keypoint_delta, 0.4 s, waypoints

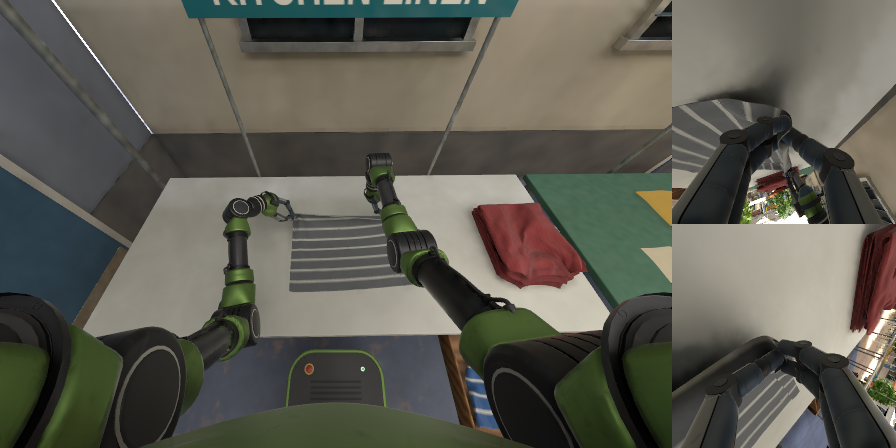R 223 725 554, 59 76 -27, 76 -64 -13, 0, tips 0 -9 144, 12 2 145, -12 1 145. L -181 727 553, 57 80 20, 14 -33 93, 0, tips 0 4 145, 12 -1 146, -12 -3 148. Base. Head 0 55. Camera 1593, 0 82 57, 100 0 0

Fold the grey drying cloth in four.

R506475485498507519499508518t500529482i500477486m500478486 L502479479501494515501497516t500470479i500524486m500529482 B500500500 E500499
